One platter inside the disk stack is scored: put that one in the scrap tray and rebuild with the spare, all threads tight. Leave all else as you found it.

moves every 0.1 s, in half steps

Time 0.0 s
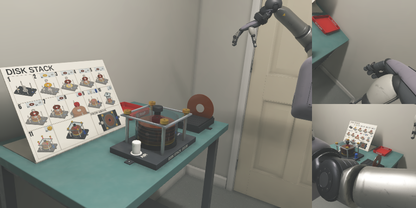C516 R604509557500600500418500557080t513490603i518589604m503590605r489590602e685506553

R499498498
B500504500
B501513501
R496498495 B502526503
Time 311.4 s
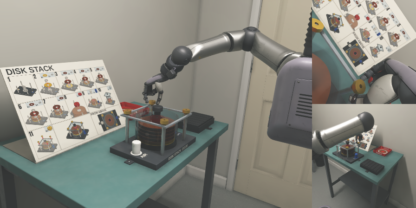C516 R500563480500600500408500540019t512518604i512561606m505537560r492534554e590502500

R552496516m500500502
R557496500r500500501
R541498472
R507498445m500500501
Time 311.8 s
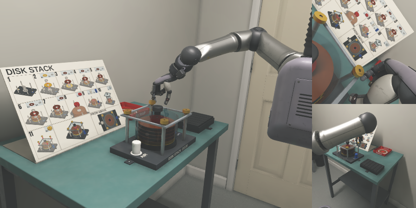C516 R509563480499600500409500540019t512518604i512562606m505537561r492534555e597502503

R475500436e453492480
R454500452i501500500e447498479
R450504490i500505500e460506487
R476502535i500503500e498512504
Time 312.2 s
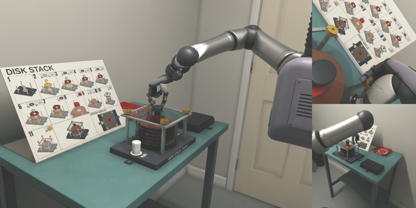C516 R503563473500600500409500540018t512518604i513560605m506537562r492534555e590501500

R510498560500500500500
R535498551
R549500529
R538498484i499492499
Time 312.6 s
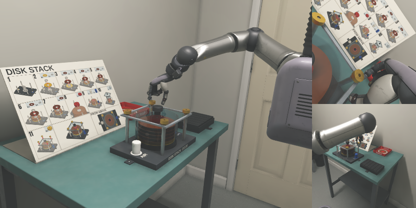C516 R506563482500600500408500540020t512518604i512564606m505537562r492534555e596502503

R515496449
R481498437i500498500
R457500445
R454502485i500505501
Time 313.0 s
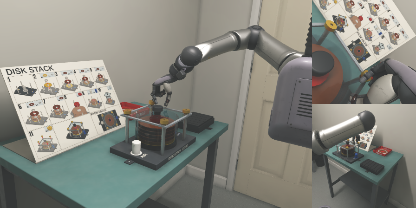C516 R506562473500600500409500541017t512517604i513557605m506537562r492534555e592500500

R468502527i500505501
R503500555i500502500
R530498557
R545500534
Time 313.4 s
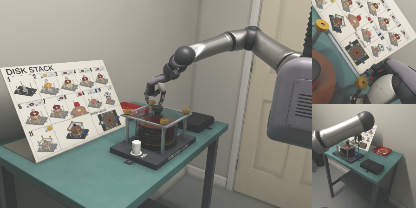C516 R502563478500600500408500540021t512518604i514566606m505537562r492534555e593502501

R545500497i499492499e532506513
R519498456
R488498434
R462500446
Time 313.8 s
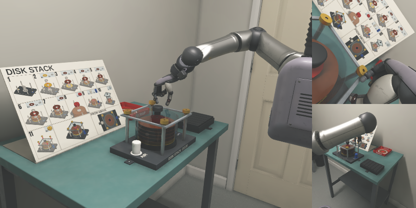C516 R509563478500600500409500541017t512518604i512559605m506537562r492534555e595501502

R450500473i500503501
R466502521i500504501
R495500554i500502501
R527500557
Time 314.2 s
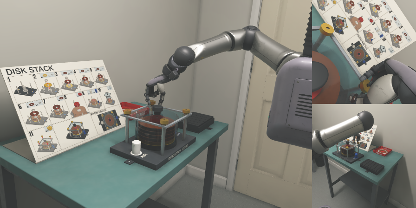C516 R502563476500600500408500540018t512518604i514561606m505537562r492534555e591501500

R547500543
R547500503i499494499
R529498461i500493499
R492498439i500498499
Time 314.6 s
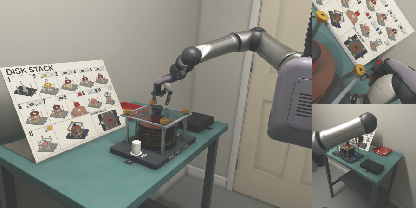C516 R509563480500600500409500541019t512518604i512561605m505537562r492534555e597502503

R465498439e449494478
R452500469i500504501e452504483
R460504510i500506501
R490500547
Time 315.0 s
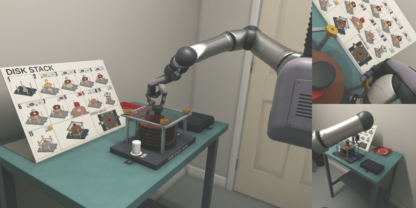C516 R502563474500600500409500541018t512518604i513560605m506537562r492534555e590501500

R521498559i500501500
R542498543
R550500513i498494499
R530498470i500492499
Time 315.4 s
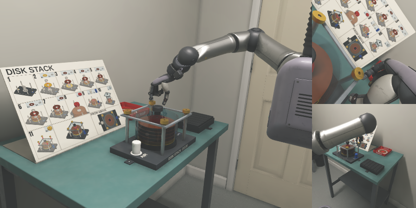C516 R507563481500600499409500540020t512518604i512563605m505537562r492534555e597503503

R499498441i500495500
R469500441i500499500
R450500457
R449502506i500506501
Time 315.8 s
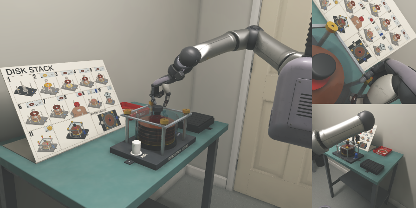C516 R505563473500600500409500541017t512518604i512558605m506537562r492534555e591501500

R464500545
R484500549
hold
R499498506
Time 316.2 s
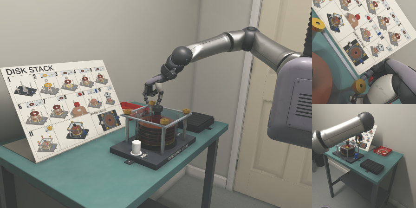C516 R500564480500600500409500540019t512518604i513561605m506537562r492534555e590502500

hold
hold
hold
hold
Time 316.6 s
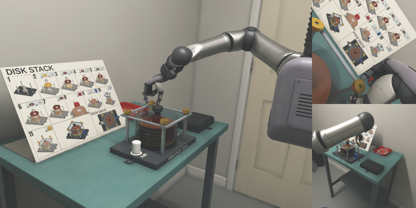C516 R500563480500600500409500540019t512518604i513561605m506537562r492534555e590502500

R527498510
R552498516
R558498501e550506520
R541500472i500498500
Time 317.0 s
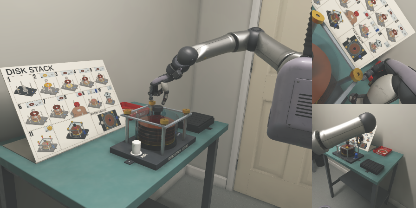C516 R507563482500600500409500541019t512518604i513562606m506537562r492534555e596502503

R505498444
R475500436
R455500454
R452502489i500505500
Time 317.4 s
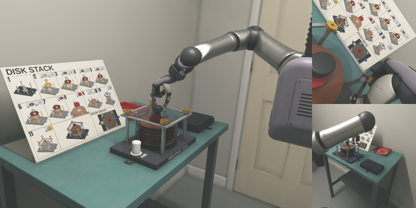C516 R506563473500600500409500541017t512518604i513558605m506537562r492534555e591501500

R476502535i500503500
R509500558
R535498551
R550500530
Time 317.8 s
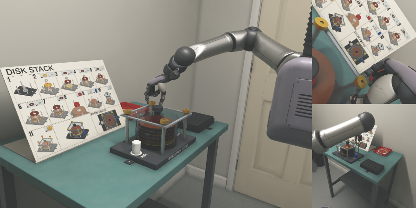C516 R504563480500600500408500540022t512518604i513567606m505537562r492534555e593502502

R539498486i499492499
R515498449i500494499
R481498437i500498500e460494483
R457500445
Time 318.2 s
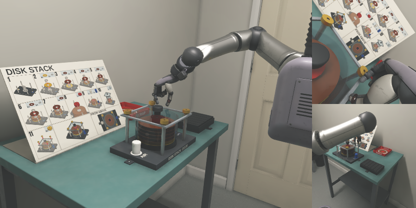C516 R509563476499600500409499541016t512518604i512556604m506537562r492534555e595501502

R452502486i500504501
R468502527i500505501
R503500555i500502500
R533498558
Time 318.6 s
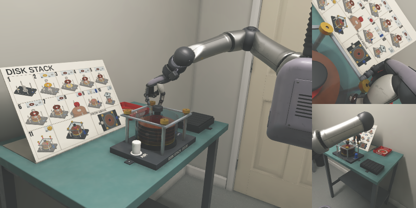C516 R502564475500600500408500540018t512518604i513560605m506537562r492534555e591502500

R548500534
R546500495i499493499
R518498454i500495500
R487498435i500498500
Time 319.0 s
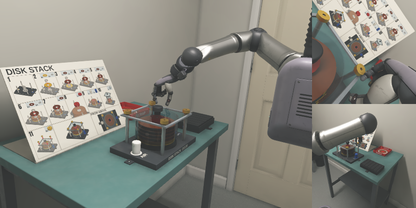C516 R509564479500600500409500541019t512518604i512561605m505537562r492534555e597502503

R461500447
R451500474i500504501
R467502520i500506501
R494500552i500502500e518516514
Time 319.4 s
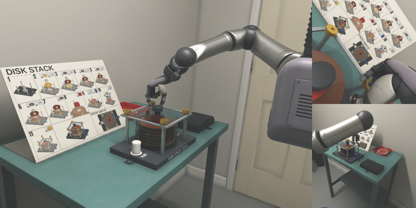C516 R502564474500600500409500540018t512518604i513561606m506537562r492534555e590501499

R526498555e544516525
R545500544
R545500504i499493499
R527498462i500492499
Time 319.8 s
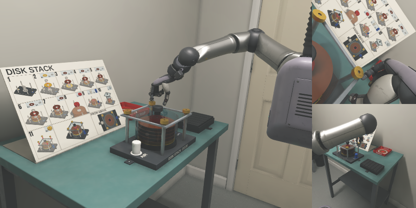C516 R508564482500600500409500540019t512518604i513563605m505537562r492534555e597503503

R492498439i500498500
R466498438
R452500466
R459502508i500506501
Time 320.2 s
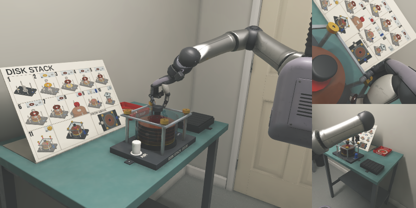C516 R505563473500600500409500541018t512518604i513559605m506537562r492534555e590501500

R491502549i500502500
R523500565
R544498549i499500500
R550498517i498493499
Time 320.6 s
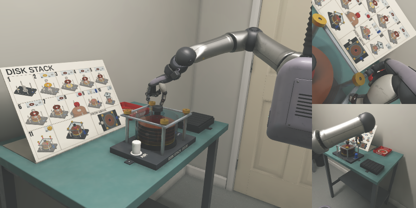C516 R505564481500600500408500540021t512518604i513565605m505537562r492534555e595503502

R528496467e510500503
R495498434i500498500
R464500432
R447502450i500503501
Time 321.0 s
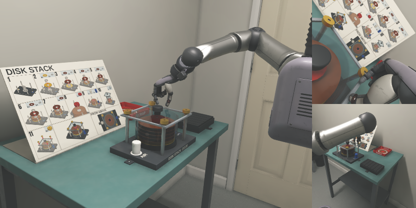C516 R508563475499600500409499541017t512518604i513557605m506537562r492534555e593502501

R447504502i500505501
R466502548
R488498554i500501500
hold
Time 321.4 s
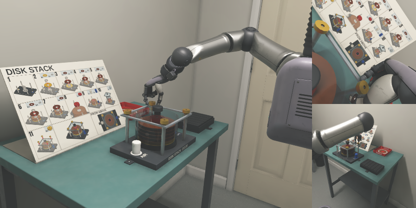C516 R500564479500600500409500541019t512518604i513562606m506537562r492534555e589503500

R499498506
hold
hold
Rt500504500i500495500
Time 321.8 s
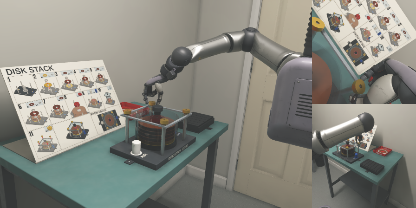C516 R500564480500600500409500540019t512518604i512561605m506537562r492534555e590503500

Rt500505500i500494500
hold
Rt500504500i500494500
Rt500501500i500499500
Rt501508498i502490497m500500499r500500499
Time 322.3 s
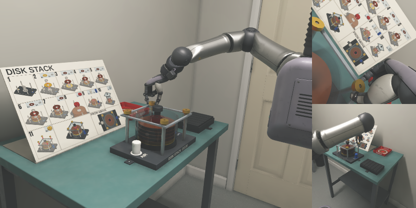C516 R500564480500600500409500540012t512522605i512557606m506537562r492534555e590503500

Rt502518494i504481493m500500497r500500497
Rt503524491i505474489
R500498497500504500500i504475490m500500497
R499498496500520500500t501523491m500500497r500500498
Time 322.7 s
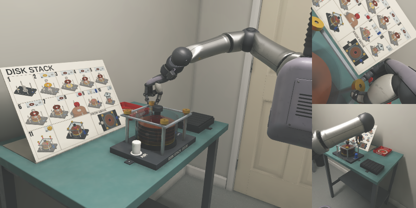C516 R500564480500600500409500542009t513524604i512555605m506537559r492534553e590503500

R499498496500538500500r500500498
R499498496500554500500m500500497r500500498
R500498497502562499500
R502498499502568499500t505523491m500500498r500500498e456492471
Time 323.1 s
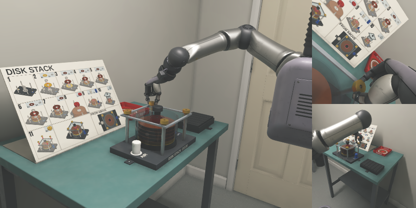C516 R500564479500600500427500569009t508524604i513554605m506537556r492534550e585500497

R502498499500568500500t507523491m500500498
R503498498500568500500
R503496498500568500500t510523491m500500498r500501498
R503498498502568499500
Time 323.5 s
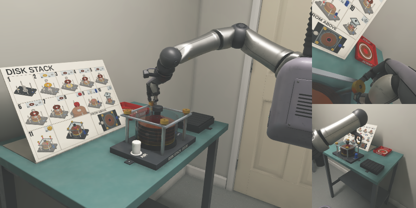C516 R500564480500600500461500592009t506524603i513554605m506537554r492535548e577500491

R502498496502566499500t512524491m500501499
R502498496500554500500
R504498495500540500500t514524491i504478491r500501499
R502498496500494500500
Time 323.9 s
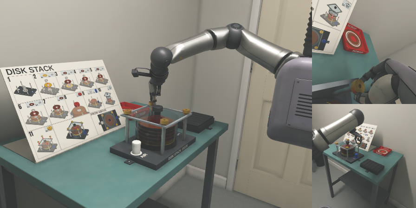C516 R501564480500600500491500600008t507525603i513553605m506538553r492536547e570500486

hold
hold
hold
R490498497
R498500497500500500500
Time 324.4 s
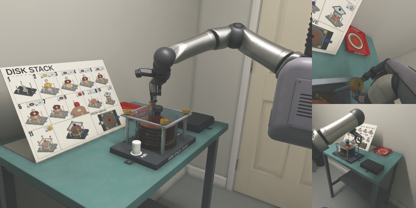C516 R501564480500600500482500598008t510525603i513554605m506538553r492536547e572500487

hold
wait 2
Rt509519493i503481493
Rt504508498i501492498
Rt500499500i500501500
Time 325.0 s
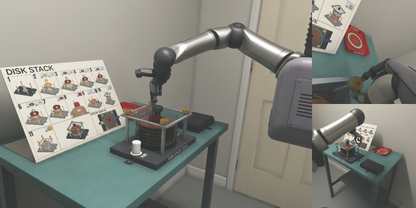C516 R502564480500600501483500599009t511525604i514554605m506538553r492536547e572500487

Rt499498500i499502500
Rt500497500i500503500
Rt501497500i500503500
Rt502489500i500510500m500499503r500499503
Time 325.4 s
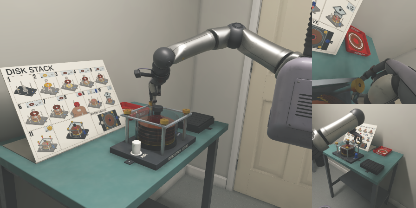C516 R501564480500600500482500598014t510521604i514558605m506538553r492536547e572500487

Rt502488501i499512500m500498506r500499504
Rt501491501i499508500m500498506r500499504
Rm500499506r500499505
Rt501499500r500499504
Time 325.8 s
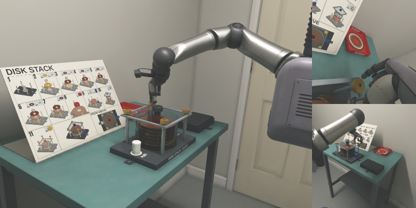C516 R501564480500600500482500598028t512511605i513568605m506536560r492534552e572500487

Rm499501503r500499504
hold
R499486498500498500500
R496468498
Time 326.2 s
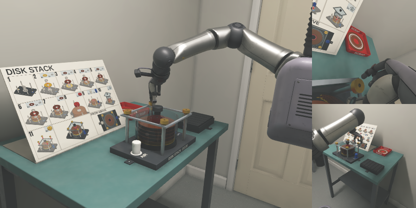C516 R500563480500600500482500598028t513511604i512568605m505537562r492534555e572500487

R497444500501496502500
R506426501501492502500
R533422510500474500500
R561426522500450500500
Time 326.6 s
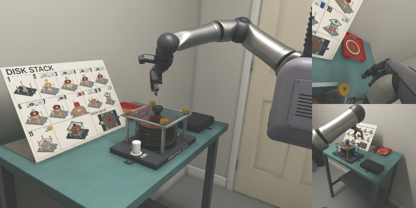C516 R503551481500600500472500596029t513511604i512568605m505537562r492534555e576495488

R583434531500434500500
R594436535500426500500
R591444532500428500500
R582452529500432500500
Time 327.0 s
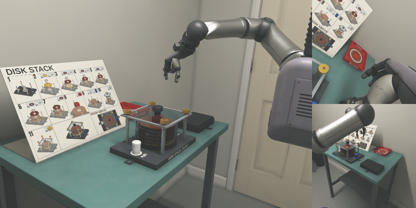C516 R519540487499600500434500575029t513511604i512568605m505537562r492534555e601493500

R559478519500450500500
R533506510500470500500
R512520503
hold
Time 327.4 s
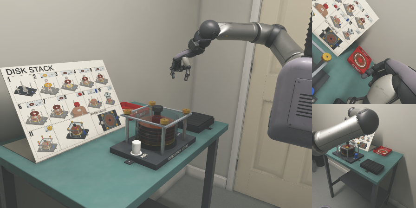C516 R525541490499600500421499562029t513511604i512568605m505537562r492534555e614498504

hold
hold
hold
hold
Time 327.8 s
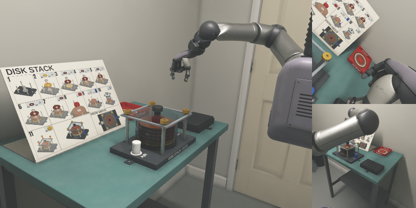C516 R525541490499600500421500562029t513511604i512568605m505537562r492534555e615499504

hold
hold
hold
hold
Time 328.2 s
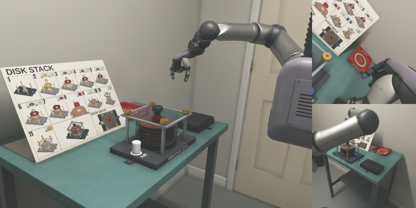C516 R525541490499600500422500562029t513511604i512568605m505537562r492534555e615498504

done
